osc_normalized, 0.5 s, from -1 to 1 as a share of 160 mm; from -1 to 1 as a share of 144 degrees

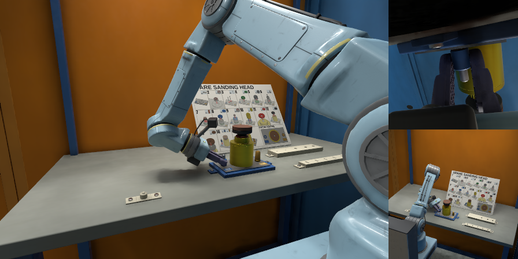R 464 14 32, -26 -83 -49, 96 -30 0, 16. Camera -29 265 229, 93 -31 -18, -32 -95 -1

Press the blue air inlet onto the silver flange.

[-0.001, -0.007, -0.050, 0.000, 0.000, 0.000, 1.00]
